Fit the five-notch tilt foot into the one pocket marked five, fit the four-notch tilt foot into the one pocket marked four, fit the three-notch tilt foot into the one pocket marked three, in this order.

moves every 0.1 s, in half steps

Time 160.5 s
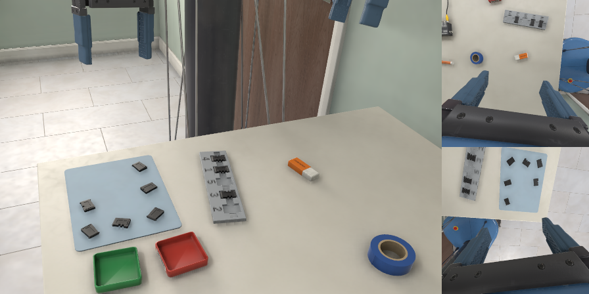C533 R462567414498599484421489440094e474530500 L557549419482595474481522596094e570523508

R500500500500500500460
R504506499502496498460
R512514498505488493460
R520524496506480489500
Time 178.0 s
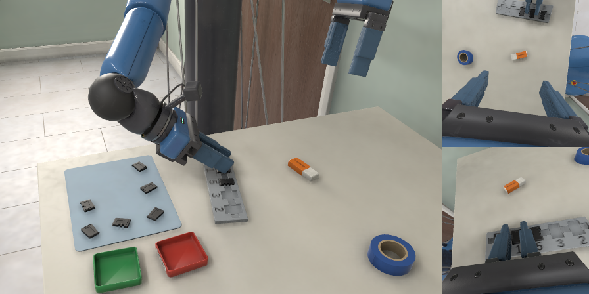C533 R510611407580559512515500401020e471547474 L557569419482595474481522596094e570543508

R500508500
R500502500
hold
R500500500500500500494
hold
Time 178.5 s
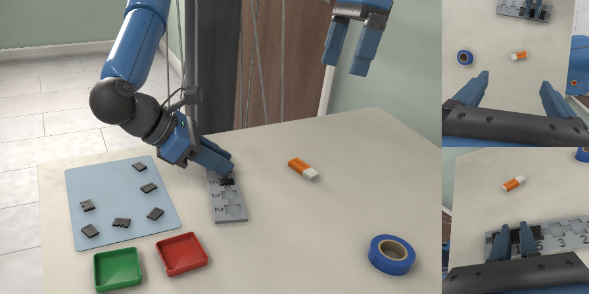C533 R510612407580559512515500401020e471547473 L557569419482595474481522596094e570543508

hold
hold
hold
hold
R500488502
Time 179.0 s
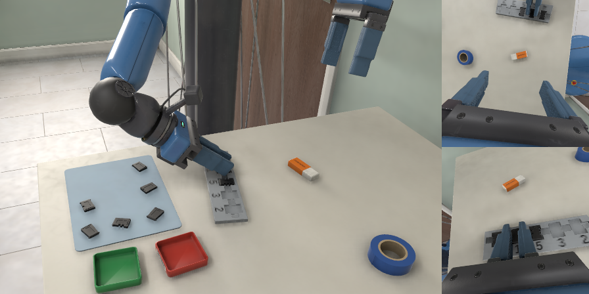C533 R510612407580559512515500401016e471547473 L557569419482595474481522596094e570543508

R500480498
R503480485498500502500
R506484470499500506500
R507488456500500508500
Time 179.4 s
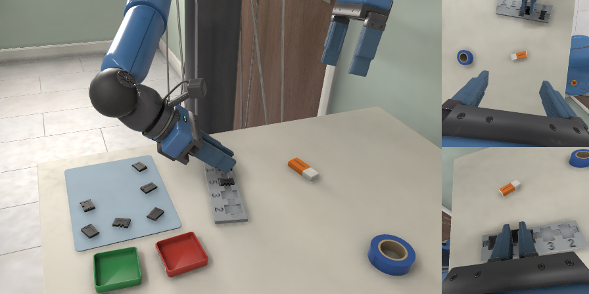C533 R511608402578561511514500401016e471547472 L557569419482595474481522596094e570543508

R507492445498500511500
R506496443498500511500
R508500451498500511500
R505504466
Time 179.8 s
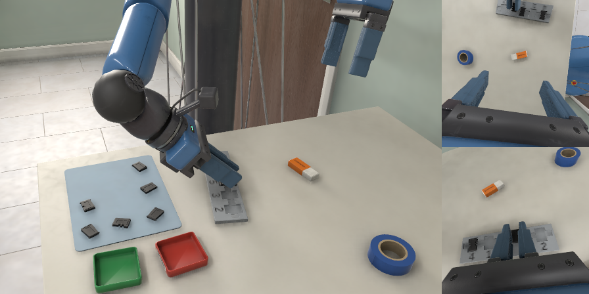C533 R513608391573567511515500401016e472543461 L557569419482595474481522596094e570543508

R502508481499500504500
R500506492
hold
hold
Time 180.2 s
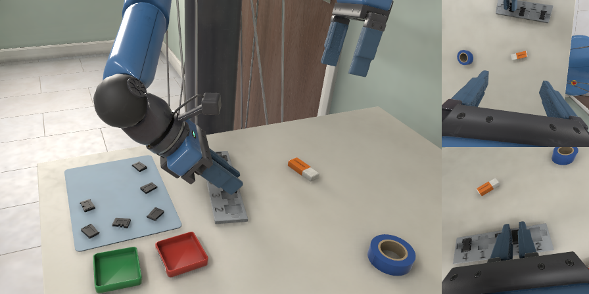C533 R513609389573568511515500401016e472541458 L557569419482595474481522596094e570543508

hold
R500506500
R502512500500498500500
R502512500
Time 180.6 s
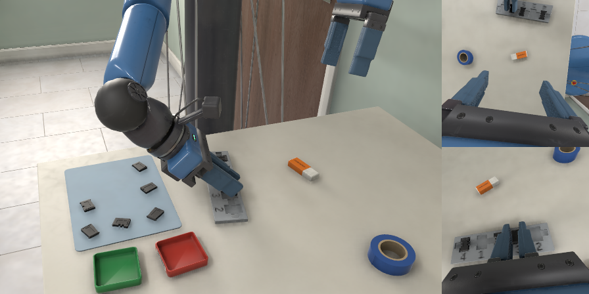C533 R513611389573568511516500401016e472541457 L557569419482595474481522596094e570543508

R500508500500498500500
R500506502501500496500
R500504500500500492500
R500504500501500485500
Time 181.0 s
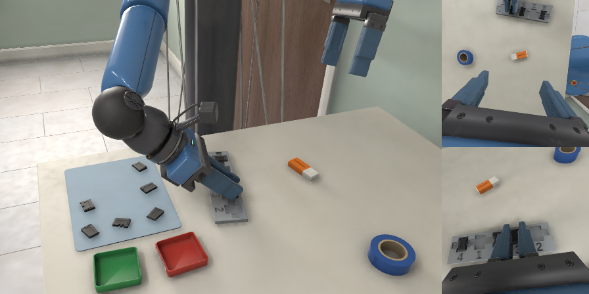C533 R513612389576564512516500401016e472540455 L557569419482595474481522596094e570543508

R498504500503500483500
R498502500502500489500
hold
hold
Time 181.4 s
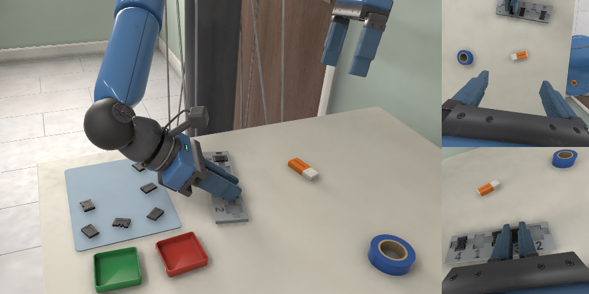C533 R513613389580559513516500401016e470537451 L557569419482595474481522596094e570543508

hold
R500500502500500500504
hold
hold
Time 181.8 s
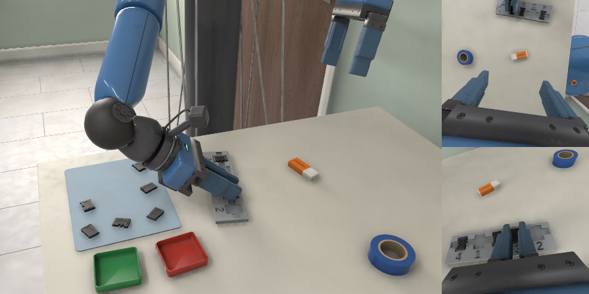C533 R513613389580559513516500401020e471537451 L557569419482595474481522596094e570543508

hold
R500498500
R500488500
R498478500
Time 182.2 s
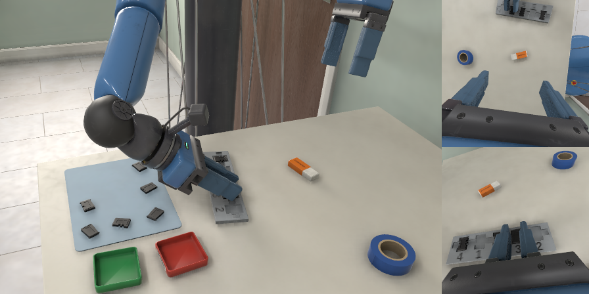C533 R513611389580559513516500401020e471538451 L557569419482595474481522596094e570543508

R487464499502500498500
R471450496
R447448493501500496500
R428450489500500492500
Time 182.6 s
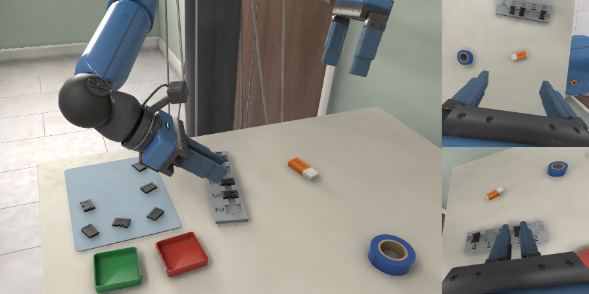C533 R504601388581557513516500401020e468540455 L557569419481595474481522596094e570543508

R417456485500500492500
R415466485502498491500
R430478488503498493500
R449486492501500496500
